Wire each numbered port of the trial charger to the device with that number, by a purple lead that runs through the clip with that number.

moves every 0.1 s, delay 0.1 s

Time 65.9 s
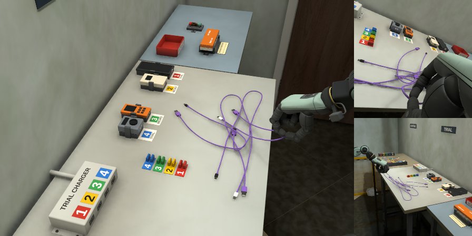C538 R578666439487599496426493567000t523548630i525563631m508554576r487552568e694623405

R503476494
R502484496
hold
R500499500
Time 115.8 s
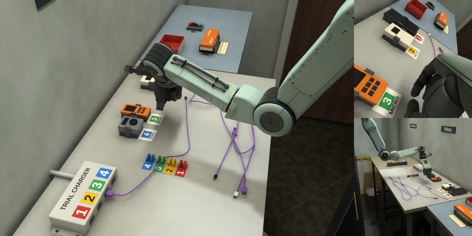C538 R489676489493599493532509594001t522541628i525571630m508553588r487548579e561630421

R500465501
R500476501
R500488500
hold
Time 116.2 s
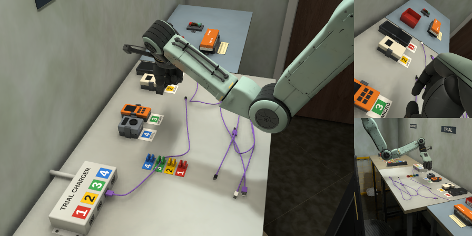C538 R489661489493599493532509594004t522539629i524573631m508553589r487548580e558629422

hold
Rt500501500
B500500499
B497500492
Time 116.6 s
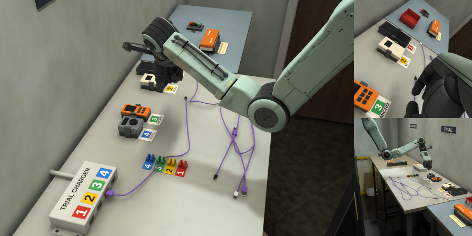C538 R489660489493600493532509594004t522539628i524573631m508553589r487548580e558629423

B491500479
B485500464
R503499502 B481501453
B478501448
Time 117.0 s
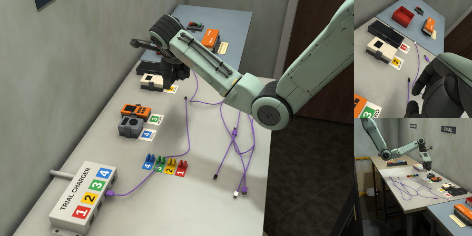C538 R498660496493600493538509592004t522540629i524573631m508553589r487548580e563629426

B478501449
B480501453
B484501461
B489500474
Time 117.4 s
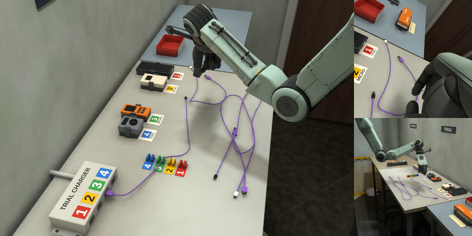C538 R524660513492599494552509585004t522540629i524573631m508553590r487548580e576629433

B496500488
R497500499 B503500493
B511500487
R498501500 B518500475
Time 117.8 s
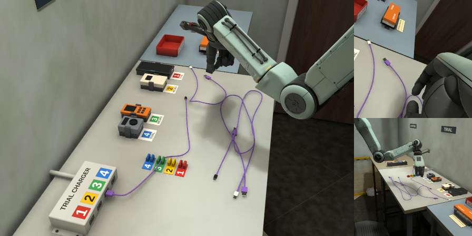C538 R533660517491599495556510582004t522540628i524573631m508553590r487548580e581629435

B525499463
R501501502 B532499454
B537498448
B540498443
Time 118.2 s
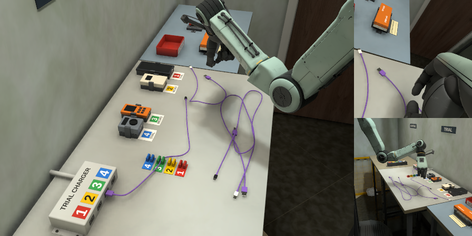C538 R535660530491599496564509576004t522540629i524573631m508553590r487548580e574629443

B542498440
B544498440
B543498439
B541498441
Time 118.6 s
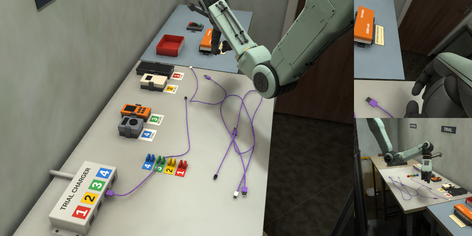C538 R543660552490600497577509563004t522540629i524573631m508553590r487548580e566629459

B537498447
B533498454
B526499464
B519499474
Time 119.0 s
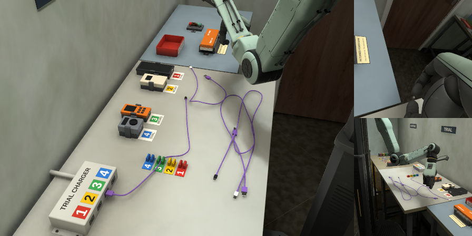C538 R554660570490600499586509549004t522540629i524573631m508553590r487548580e561629475

B512499484
R499499498
hold
hold
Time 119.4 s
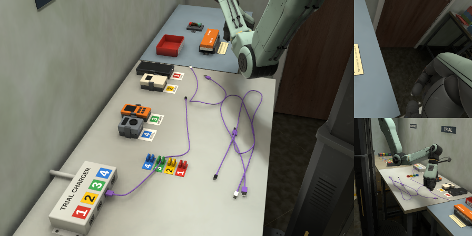C538 R558660576490599499589509545004t522540629i524573631m508553590r487548580e560629480

hold
hold
R498501501 B500500500
R489506500501502499500
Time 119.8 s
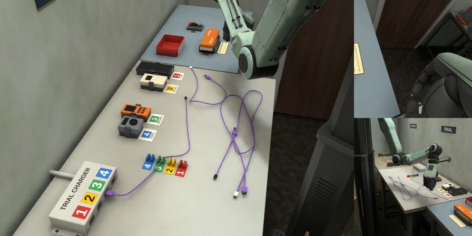C538 R557660575490600499589509545004t522540629i524573631m508553590r487548580e560629480

R478512499502505498500
R464519499504508497500
R453525499505510496500
R450527499504511496500
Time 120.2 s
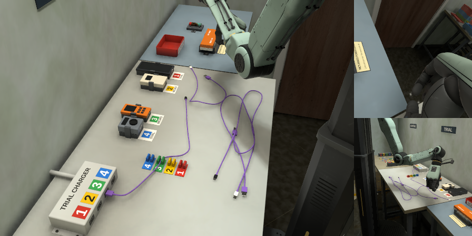C538 R548665575493600503592505538004t522540628i524573631m508553590r487548580e555628480

R452525499504511496500
R458523499504510497500
R464520499503508497500
R468519500502507498500
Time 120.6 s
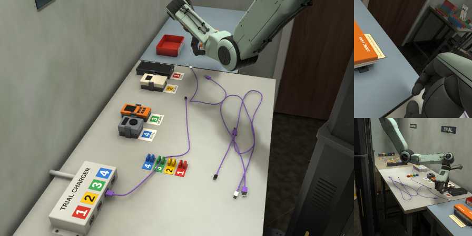C538 R528677575501599510597497523004t522540628i524573631m508553590r487548580e543623485

R476519500502505499500
R485519500501503499500
R493513500
hold
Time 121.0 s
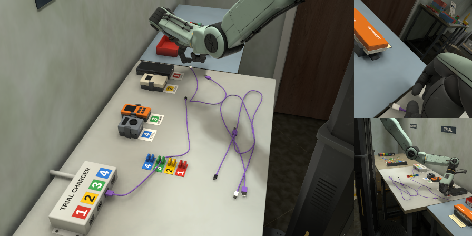C538 R517685576506599513599493515004t522540628i524573631m508553590r487548580e534616491

R501500499
R501500499
R500501500
R500506500
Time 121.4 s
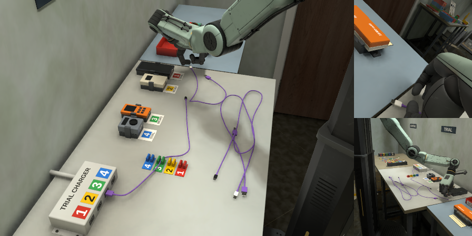C538 R517686575505599513599493515004t522540628i524573631m508553590r487548580e533615491

R501512500501500500500
R501514500
R501512500
R500509499
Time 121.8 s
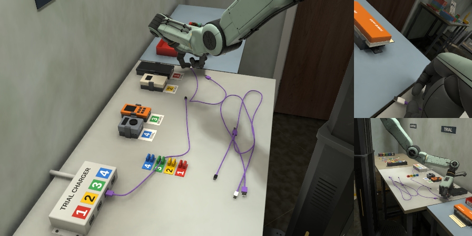C538 R517691576505599513599493514004t522540628i524573631m508553590r487548580e533615492

R500507499
hold
R500501501
hold
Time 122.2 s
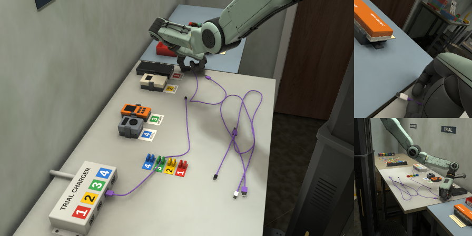C538 R517694575505599513599493514004t522540628i524573631m508553590r487548580e532614493

hold
Ri500499500
Rt500504500i500496500
Ri500495500
Rt500504500i500495500
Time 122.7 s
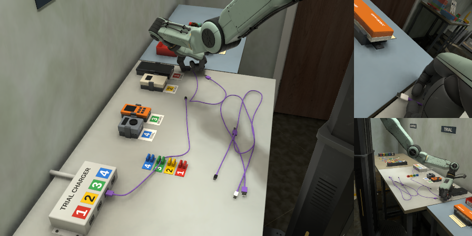C538 R517694576505599513599493515002t522541629i524572631m508553589r487548580e532614493

Rt500503500i500495500
Rt500503500i500495499
Rt500503500
R500501500t500504500i500497500
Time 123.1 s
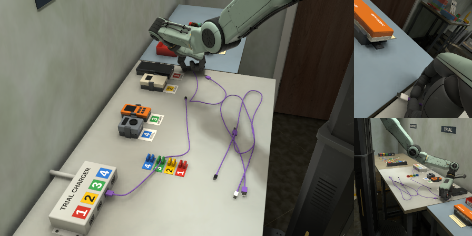C538 R517694576505599513599493515000t522546629i525566631m508553589r487548580e532614493

Rt500501500i500501500
Rt501501498i501498498m500500499r500500499
Rt501504497i501494497m500500496r500500496
Rt501507496i501492496
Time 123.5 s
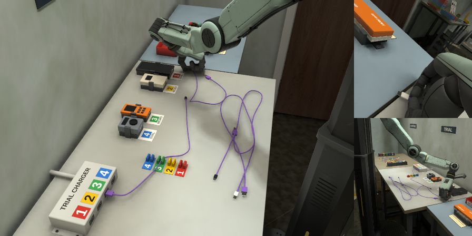C538 R517694576505599514599493515000t522547629i525565631m508553589r487548580e532614493

Rm500500496r500500496
R500499500m500500496r500500497
R500492500m500500496r500500497
R500483500m500500496r500500497
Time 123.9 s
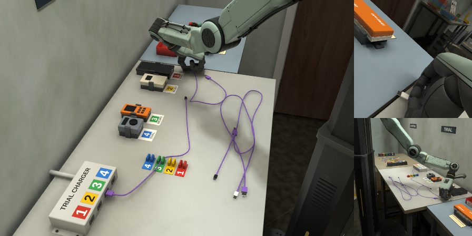C538 R517694576505599513599493515000t522547628i525564631m508553584r487548575e532614493

R500476499m500500496r500501497
R501472499m500500496r500501497
R500470500
R500470500m500501497r500501497
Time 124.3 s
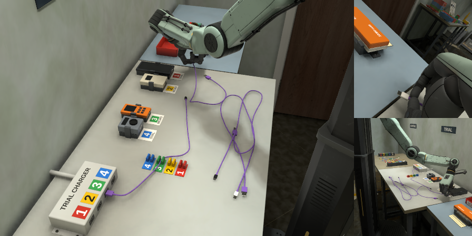C538 R517684575505599514599493515000t522547628i525564631m508553579r487549571e534616490

R500470500
R500470500
R500474500r499502499
R500479500
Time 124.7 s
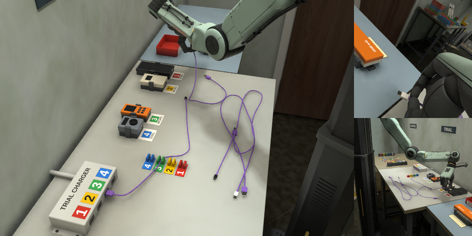C538 R517671575505599514599493515000t522547628i525564631m508554576r487550568e535617489

R500488501
R500496501
hold
hold
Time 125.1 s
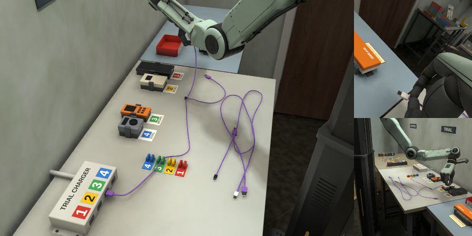C538 R517665576505599513599493515000t522547628i525564631m508554576r486552567e535617490

B498500502
B491500508
B479500518
B467499529
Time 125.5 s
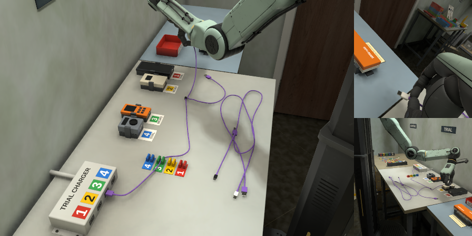C538 R516665574505599513599493516000t522547628i525564631m508554576r486552567e535617488

R502497496 B457499538
B450498543
B446498546
R500501500 B446498546
